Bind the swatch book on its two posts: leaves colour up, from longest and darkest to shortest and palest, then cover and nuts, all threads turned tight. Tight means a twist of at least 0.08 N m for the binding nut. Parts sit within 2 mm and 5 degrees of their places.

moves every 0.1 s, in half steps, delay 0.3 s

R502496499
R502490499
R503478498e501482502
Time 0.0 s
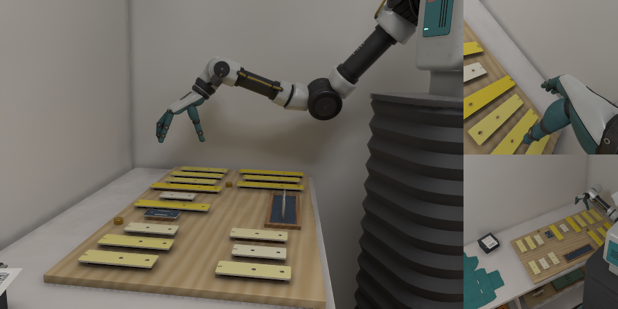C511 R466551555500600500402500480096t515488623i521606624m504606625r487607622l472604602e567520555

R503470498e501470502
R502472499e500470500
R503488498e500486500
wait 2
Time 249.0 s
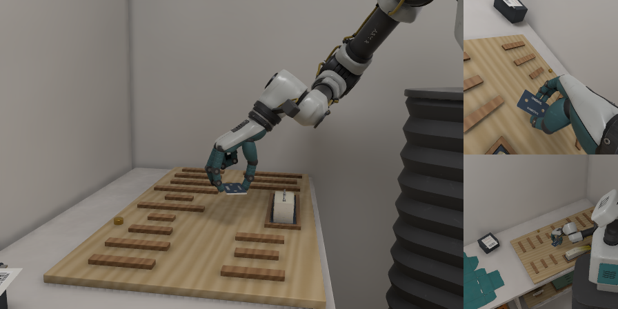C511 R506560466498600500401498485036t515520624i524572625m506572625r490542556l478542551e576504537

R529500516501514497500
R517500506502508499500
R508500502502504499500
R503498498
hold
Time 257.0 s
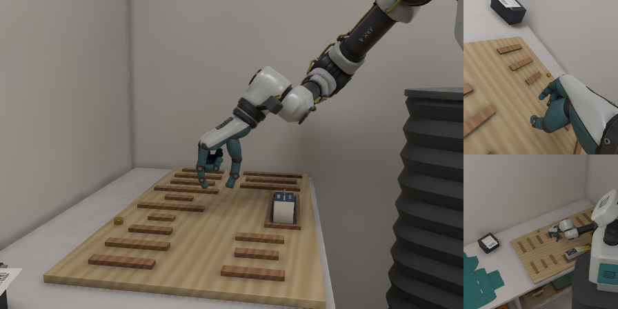C511 R493559464499600500403499476021t515521624i515573625m506544574r490540566l478539559e565502534

R415502500501468502500t500498501i500504501m500500501r500500501l500500501
R422506500498470501500i499508502l500500501
R428510502498472501500
R433516503501472502500
R438522505501474502500
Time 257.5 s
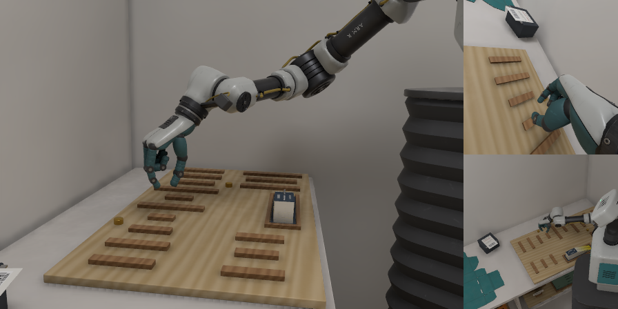C511 R468559462499600500414499449011t515528623i516564624m507543573r490540565l479539559e551503524

R445524503501476502500
R456524504501480502500
R470520503501486502500
R481514504501490502500
R490508503501492502500
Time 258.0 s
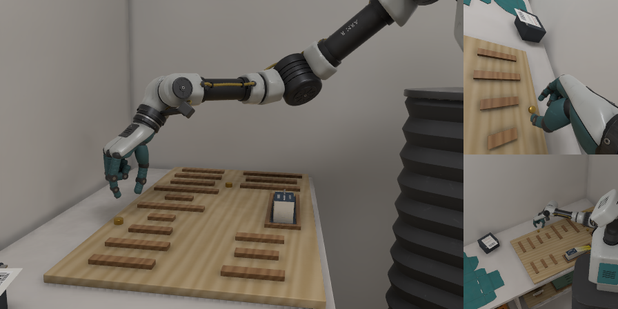C511 R447564464500600498431499428019t515523625i515571626m506544574r490540566l479539559e540506505

R497502502
R500498500
hold
hold
hold
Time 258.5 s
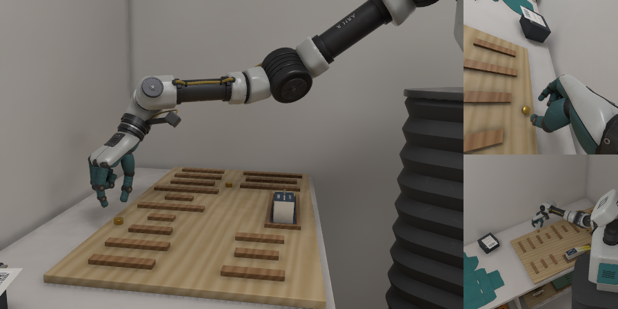C511 R441569464499600498438498422019t515523625i515571626m506544574r490540566l479539559e533503494

hold
hold
R506494503
hold
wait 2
R510508497
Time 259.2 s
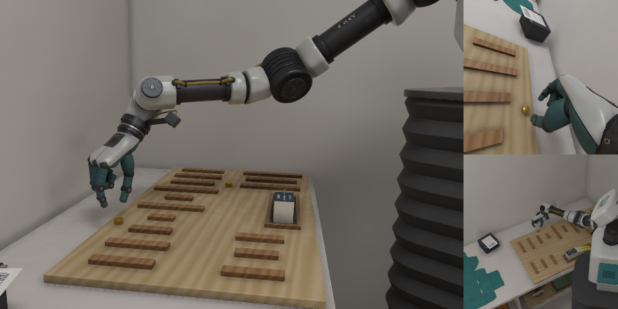C511 R441569464499600499438498422019t515523625i515571626m506544574r490540566l479539559e533503494

R515522494
R514530492
R507528496
R503522498
R505514497
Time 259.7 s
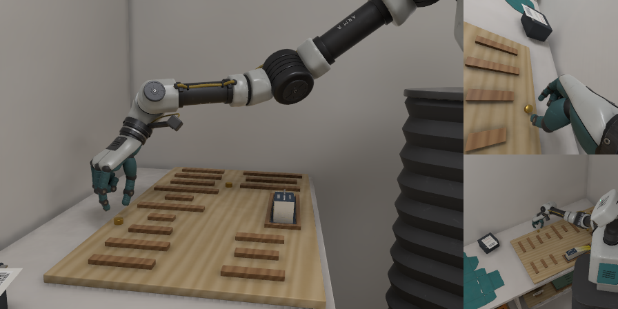C511 R442571464499600499438498422019t515523625i515571626m506544574r490540566l479539559e534504494

R503506498
hold
R504496500
hold
hold
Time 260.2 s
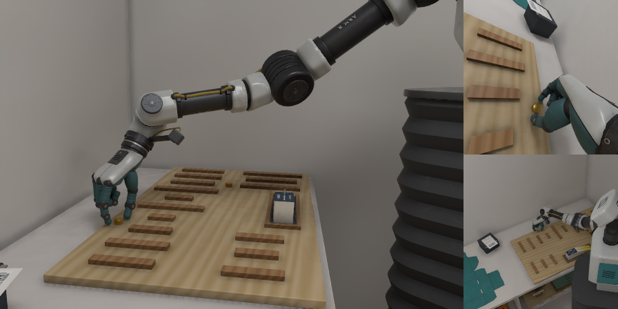C511 R443578464499600499438498422019t515523625i515571626m506544574r490540566l479539559e533504489

hold
Rt500507500i500494500
hold
Ri500494500
Rt500505500i500494500
Rt500504500i500494500
Rt500505500i501493500
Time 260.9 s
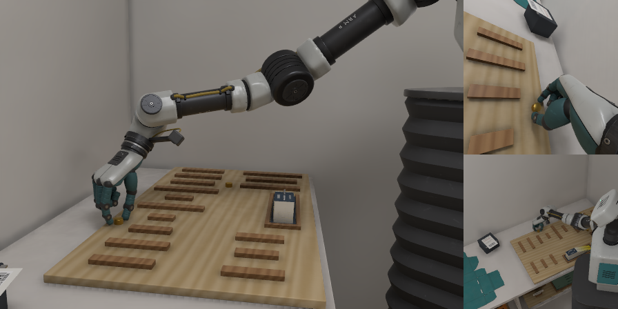C511 R443578464499600499438498422012t515528625i515567626m506544574r490540566l479539559e533504489

Rt500504498i501495498
Rt501510496i502490496m500500497r500500498l500500498
Rt501516494i502485494r500500497
Rt501517495i502485495m500500497l501500497
Rm500500497r500500497
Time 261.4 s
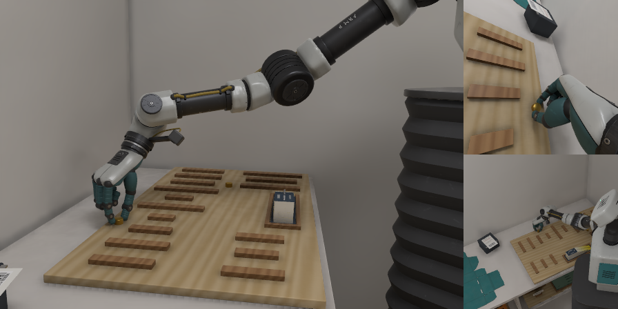C511 R443578464499600499438498422007t515531625i516562626m506544574r490540566l479539559e533504489

R504494500m500500497r500500497l501501497
Rt502515495m500500497
Ri503484494m500500497r500500497l500500498
R504482500500498500500m500500497l500500498
R507458501500496500500m500500497r500501497l500500498
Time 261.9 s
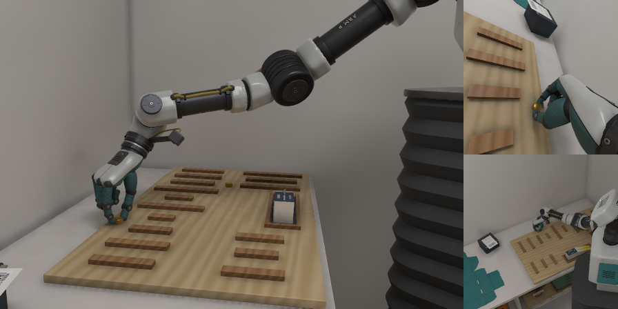C511 R443578464499600499438498422005t515532624i515561626m506544569r490540561l479540555e533504489

R526440501500482500500
R559430499500456500500i502485495m500500497r500501498l500501498
R584432499500438500500
R593444498500434500500
R597460496500432500500m500501499r499501499l500501499
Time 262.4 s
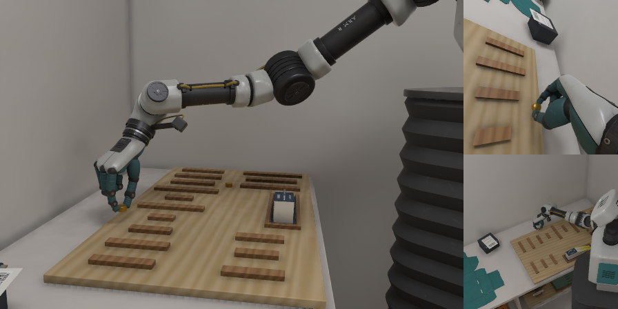C511 R447570464499600499447499415005t515532624i516561625m506544565r490541558l479540553e535505496

R599474497499432498500
R600484499501432497500
R603490500501432497500r500502499
R603496500499432498500
R602498502499432498500
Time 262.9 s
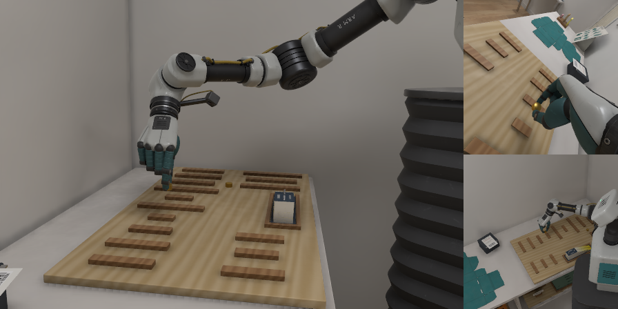C511 R472559463499600499506499400006t515532624i516561625m506545563r490542556l478542551e540497517

R602498502499432498500
R602496502501434497500
R605496503501432497500
R606498505499432498500
R599498504498438497500
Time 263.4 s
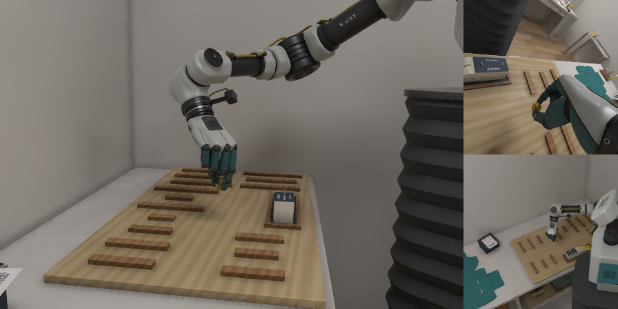C511 R497558464500600499559500419006t515532624i516561625m506545563r490543556l478542551e543492525

R589498503501444497500
R571498504501454497500
R554498502499466498500
R537498500499478498500
R523498501500486500500
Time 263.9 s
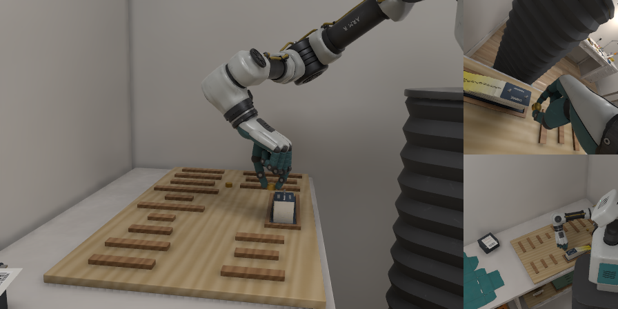C511 R526558465501600500596499471006t515532624i516561625m506545563r490543556l478542551e548495528

R511498499
R503496498
hold
hold
hold
